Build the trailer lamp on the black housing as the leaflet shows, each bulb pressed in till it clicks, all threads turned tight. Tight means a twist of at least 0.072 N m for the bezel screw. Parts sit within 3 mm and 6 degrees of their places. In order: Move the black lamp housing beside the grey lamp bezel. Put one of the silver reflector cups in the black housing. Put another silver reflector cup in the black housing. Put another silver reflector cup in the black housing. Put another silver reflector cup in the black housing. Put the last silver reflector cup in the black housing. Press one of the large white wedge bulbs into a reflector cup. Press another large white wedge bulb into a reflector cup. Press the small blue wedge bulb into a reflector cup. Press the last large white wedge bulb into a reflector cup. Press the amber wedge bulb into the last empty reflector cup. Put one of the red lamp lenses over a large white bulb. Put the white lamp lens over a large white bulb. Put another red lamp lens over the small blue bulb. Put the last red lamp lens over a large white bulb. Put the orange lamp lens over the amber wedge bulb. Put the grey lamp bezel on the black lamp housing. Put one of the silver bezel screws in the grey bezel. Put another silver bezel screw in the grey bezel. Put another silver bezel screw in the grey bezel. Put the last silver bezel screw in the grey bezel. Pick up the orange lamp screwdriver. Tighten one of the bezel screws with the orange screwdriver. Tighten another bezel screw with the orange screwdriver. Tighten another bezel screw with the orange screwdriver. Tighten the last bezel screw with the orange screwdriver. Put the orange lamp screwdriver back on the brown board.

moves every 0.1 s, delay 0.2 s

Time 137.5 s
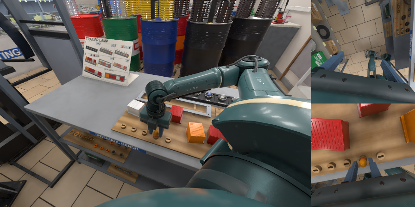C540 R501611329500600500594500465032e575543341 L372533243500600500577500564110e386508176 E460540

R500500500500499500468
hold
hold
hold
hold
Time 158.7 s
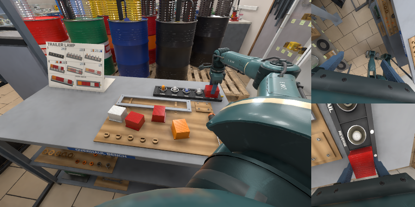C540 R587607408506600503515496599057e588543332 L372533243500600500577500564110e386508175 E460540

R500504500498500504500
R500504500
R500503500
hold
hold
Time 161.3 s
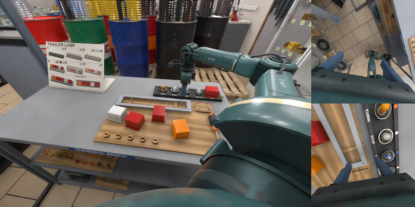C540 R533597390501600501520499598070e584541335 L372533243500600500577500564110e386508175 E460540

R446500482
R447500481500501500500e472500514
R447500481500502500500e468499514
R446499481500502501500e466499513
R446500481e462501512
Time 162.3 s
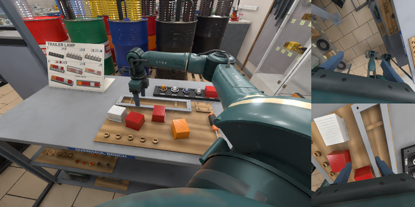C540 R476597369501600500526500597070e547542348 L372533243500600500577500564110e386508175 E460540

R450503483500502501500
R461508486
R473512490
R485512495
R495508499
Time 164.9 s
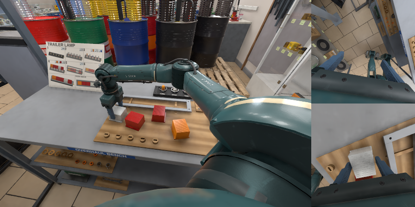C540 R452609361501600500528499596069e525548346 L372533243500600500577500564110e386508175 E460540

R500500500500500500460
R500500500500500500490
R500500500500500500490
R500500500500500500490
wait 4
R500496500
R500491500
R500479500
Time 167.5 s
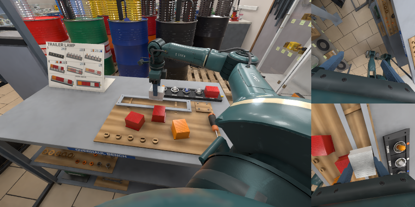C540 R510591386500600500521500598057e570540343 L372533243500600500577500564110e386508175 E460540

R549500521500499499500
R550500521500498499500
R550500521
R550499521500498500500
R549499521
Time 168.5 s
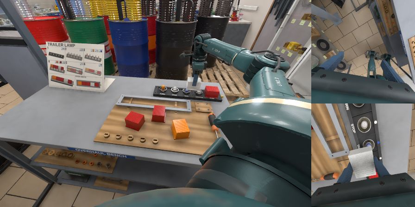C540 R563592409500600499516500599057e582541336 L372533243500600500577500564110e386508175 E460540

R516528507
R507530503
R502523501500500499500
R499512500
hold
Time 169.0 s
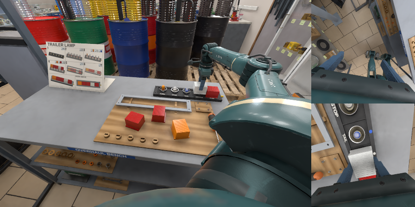C540 R569604412501600500515500599057e580544337 L372533243500600500577500564110e386508175 E460540

hold
R500500500
R500500500
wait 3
R500500500502500498500
R500501500503499495500
R500502500503499495500
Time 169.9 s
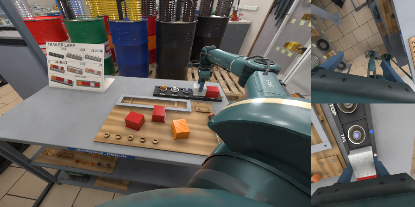C540 R569605411502600501515499599057e581544337 L372533243500600500577500564110e386508175 E460540

R500502500502500496500
R499502499
R498502498
R498501498499500501500
R498501499498500503500
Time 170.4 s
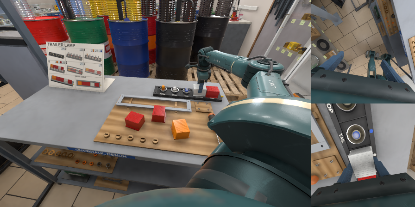C540 R568606411508600504514495599057e582544336 L372533243500600500577500564110e386508175 E460540

R499502500498500505500
R500503500497500505500
R500504500e495497504
R501504500e497498502
hold
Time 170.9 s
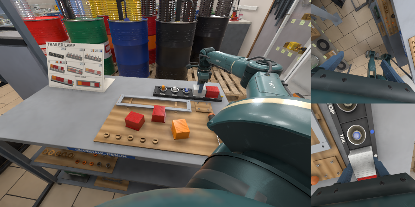C540 R568607411502600501515499599057e580544337 L372533243500600500577500564110e386508175 E460540

hold
R500502500
hold
hold
R500502500500500500513
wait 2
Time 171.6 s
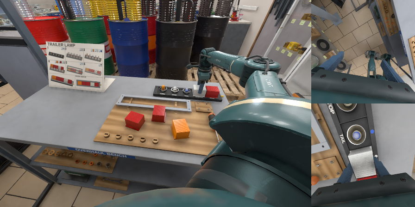C540 R569608411501600501515499599062e580544337 L372533243500600500577500564110e386507175 E460540

hold
R500500500
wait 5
R499500500
hold
hold
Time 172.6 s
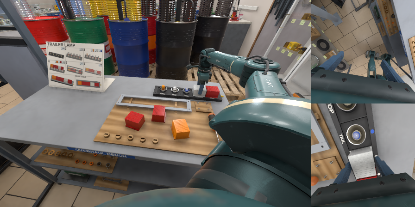C540 R569608411502600501515499599070e580544337 L372533243500600500577500564110e386507175 E460540

hold
R500492500
R499484499
R496476497500503500500
R491474493500507500500
R483482487500512500500
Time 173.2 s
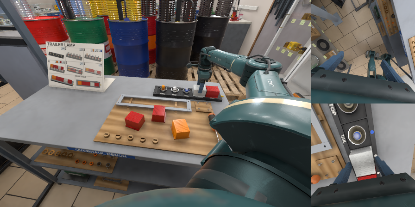C540 R568604411501600501515499599070e581542337 L372533243500600500577500564110e386507175 E460540

R477492482500516500500
R474498479500519500500
R473499478500519501500
R473500478500520501500
R473500479500520501500
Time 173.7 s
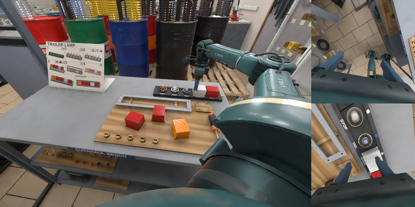C540 R556597401502600501544499590070e587541333 L372533243500600500577500564110e386507175 E460540

R472500479499520501500
R472499478499519501500
R472499478500519500500
R473500478500520500500
R472500479500520501500
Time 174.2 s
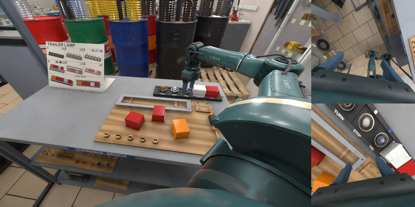C540 R541597389501600500573499568070e589541332 L372533243500600500577500564110e386507175 E460540

R472500479500519501500
R472500479500519501500
R473500478500520501500
R473499478500520501500e493498506
R472499479500520500500e492498506
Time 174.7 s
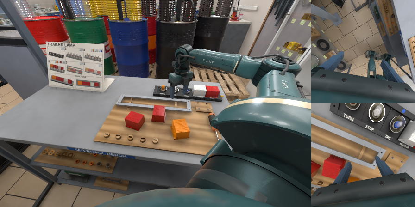C540 R526597378500600500593500538070e587542333 L372533243500600500577500564110e386507175 E460540

R472500479500519500500e489498508
R473501478500519500500
R473501478500519501500
R474502480500519501500
R479507484500515501500
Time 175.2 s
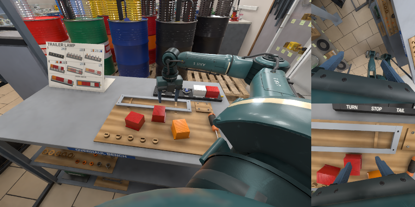C540 R512597366500600500600500503070e581541337 L372533243500600500577500564110e386508175 E460540

R486512489500510500500
R493512494500505500500
R497508498
R500504500
hold
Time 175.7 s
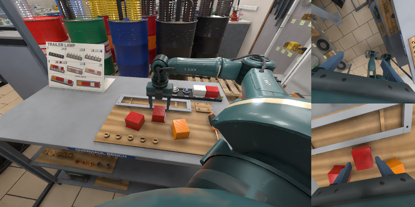C540 R505601361500600500599500486070e577543339 L372533243500600500577500564110e386508175 E460540

hold
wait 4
R500501500500501500500
R500502500
R500506500
R500510499499500500500
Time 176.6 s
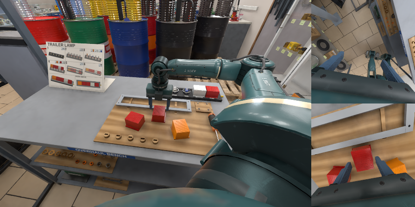C540 R505602361500600500599500486070e577543339 L372533243500600500577500564110e386508175 E460540

R500513499
R500514500
R500511501
R500507500
hold
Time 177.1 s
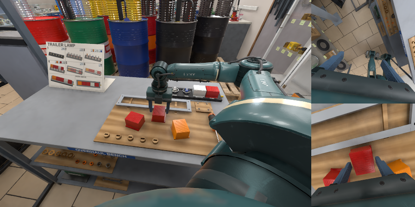C540 R505608361500600499599500485070e576545339 L372533243500600500577500564110e386508175 E460540

hold
R500499500500500500460
R500500500500500500460
R500500500500500500460
R500500500500500500460
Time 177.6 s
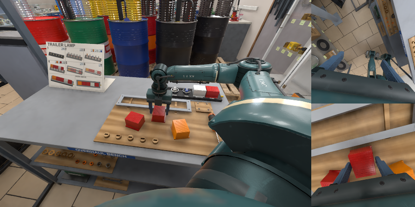C540 R505609361500600499599500485058e576545340 L372533243500600500577500564110e386508175 E460540

R500500500500500500490
R500500500500500500490
R500500500500500500490
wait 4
R500496500
R500490500
R500478500
R501469501
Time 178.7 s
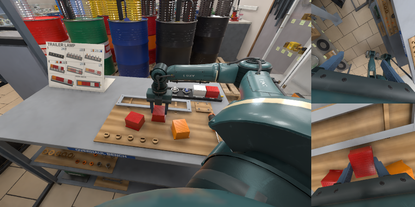C540 R505607361500600499599500486057e577544339 L372533243500600500577500564110e386508175 E460540

R504466505500497500500
R508470509500492500500
R512480515500487500500
R516491519500484499500
R518498521500482499500
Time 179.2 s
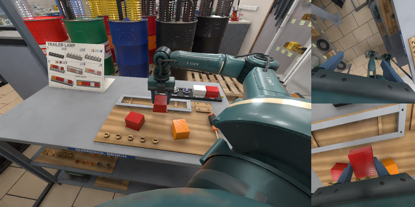C540 R508592364500600500600500497057e579541339 L372533243500600500577500564110e386508175 E460540

R519500522500482500500
R520500523500481500500
R520500523500481500500
R520500522500481499500
R519499522500481499500
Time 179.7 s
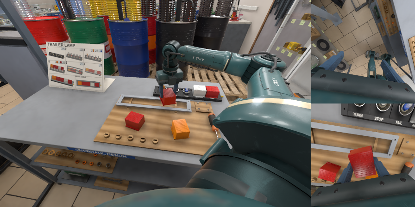C540 R519592378500600499594500534057e582541337 L372533243500600500577500564110e386508175 E460540

R519499522500481500500
R519499523500481500500e501497500
R519500523500481500500e500497501
R518500522501481500500e498499502
R519500522501481500500e498500502
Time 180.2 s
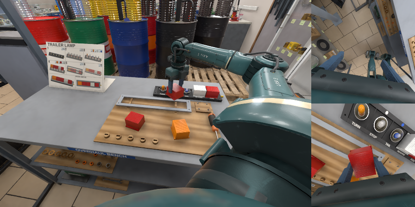C540 R530592390500600499577501564057e582540337 L372533243500600500577500564110e386508175 E460540

R520499522500481500500e496499503
R519499522500481499500e494499504
R519500522500481499500e493500505
R519500522500481500500e492500505
R519499522500481500500e491499505
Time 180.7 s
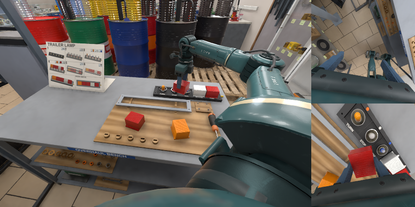C540 R539591401501600499553500585057e579540338 L372533243500600500577500564110e386508175 E460540

R519499522500481500500
R518501521500481500500
R515510518501484500500
R512520514501488499500
R507528508500493499500
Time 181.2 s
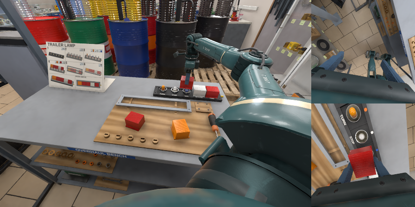C540 R548593412500600500522500598057e573540341 L372533243500600500577500564110e386508175 E460540

R503530504500497500500
R501523501
R500512500
R500504500
hold
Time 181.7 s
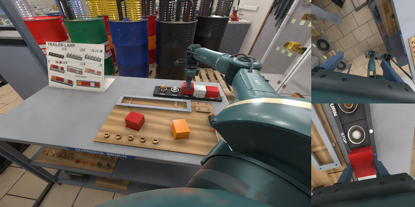C540 R550605414501600500515500599057e570545342 L372533243500600500577500564110e386508175 E460540

hold
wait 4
R500500499502500497500
R500501499503500495500
R499501500503499496500
R499502500502499497500
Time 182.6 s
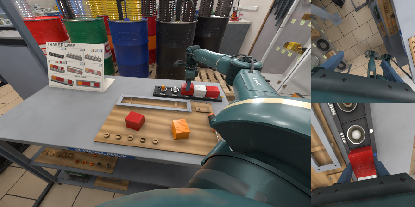C540 R550606414504600502515497599057e572544342 L372533243500600500577500564110e386508175 E460540

R499502499
R498501498
R498501498499500502500
R499501499498500503500
R499502499497500504500
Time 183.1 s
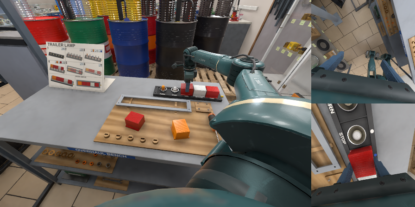C540 R550606414505600504515496599057e572545341 L372533243500600500577500564110e386508175 E460540

R500503499497500504500
R500504500498500503500
R501505500499500502500
hold
hold
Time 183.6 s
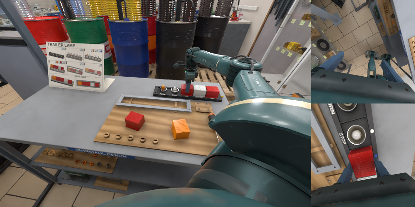C540 R550608414501600501515499599057e571545342 L372533243500600500577500564110e386508175 E460540

hold
R500502500500500500513
hold
R500501500
hold
hold
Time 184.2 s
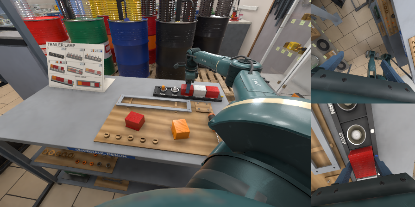C540 R550608414500600501515499599070e571546342 L372533243500600500577500564110e386508175 E460540

hold
R500493500
R499484499
R495475496
R489472491500501499500
R478479481499502500500
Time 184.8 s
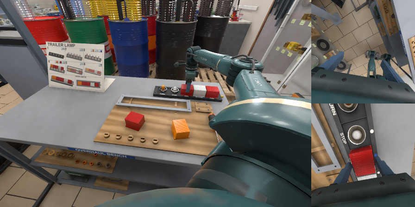C540 R550604414500600501515499599070e573544341 L372533243500600500577500564110e386508175 E460540

R468488473499503500500
R463495468500504500500
R460498466500504500500
R458500464499504500500e503497499
R457501464499504501500
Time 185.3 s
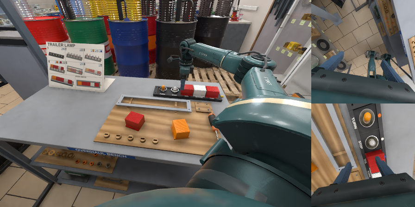C540 R533596399501600501520499598070e578542339 L372533243500600500577500564110e386508175 E460540

R458500465500504501500
R458500464500504501500
R458500464499504500500
R458500464499504500500
R458500465499504500500
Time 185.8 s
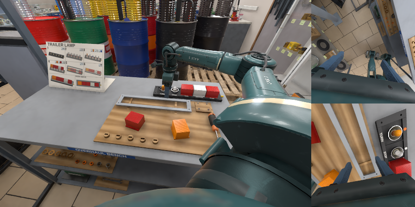C540 R510595380501600501528499596070e574542341 L372533243500600500577500564110e386508175 E460540

R459500465499504501500
R459499464500504501500e475498509
R459500464500504501500e471496509
R460501466499504500500e470500508
R463505469499504500500e468503507
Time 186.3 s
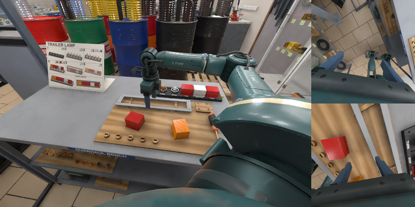C540 R491595362500600500534500594070e562541345 L372533243500600500577500564110e386508175 E460540

R472511477
R483515485500501501500
R492514493500501501500
R498509498
R500504500
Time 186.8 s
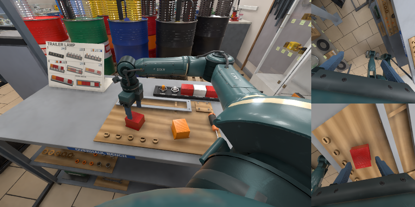C540 R476600349500600500539500592070e551544347 L372533243500600500577500564110e386507175 E460540

hold
hold
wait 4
R500501500
R500503500
R500506500
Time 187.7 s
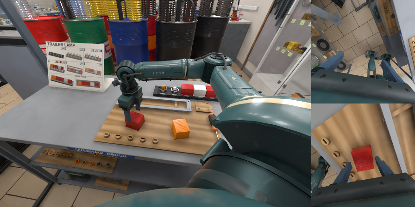C540 R476601349500600500539500592070e551544347 L372533243500600500577500564110e386507175 E460540

R500510500
R500513500
R500514500
R500511500
R500506499
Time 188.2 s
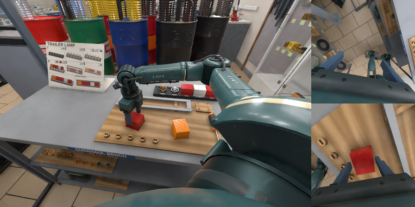C540 R476607349500600499539500592070e551546347 L372533243500600500577500564110e386507175 E460540

R500503500
R500501500
hold
R500500500500501500460
R500500500500501500460
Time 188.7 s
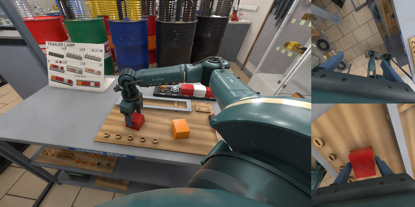C540 R476609349500600499539500592068e551547347 L372533243500600500577500564110e386507175 E460540

R500500500500500500460
R500500500500499500490
R500500500500500500490
R500500500500500500490
hold
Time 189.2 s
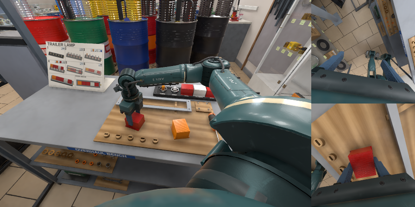C540 R476609349500600499539500592057e551547347 L372533243500600500577500564110e386507175 E460540

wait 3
R500496500
R500489500
R500476500
R502466502
R508465510500499500500
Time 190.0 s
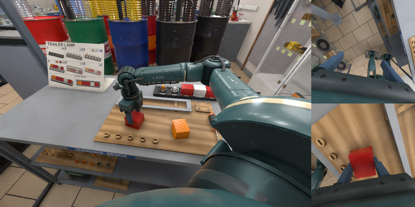C540 R476604349500600499539500592057e551545347 L372533243500600500577500564110e386507175 E460540

R516471519500498500500
R525482530500497500500
R532492539500496499500
R535498543500495499500
R536500543500495500500
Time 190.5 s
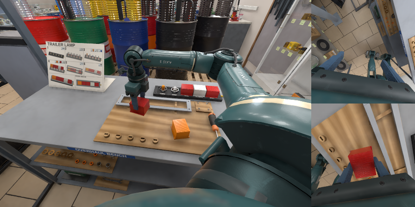C540 R488591364500600499534500594057e559541346 L372533243500600500577500564110e386507175 E460540

R537500543500495500500e518497495
R536500544501495500500e513496496
R536500544501495499500
R536500544500496499500
R536499543500496500500
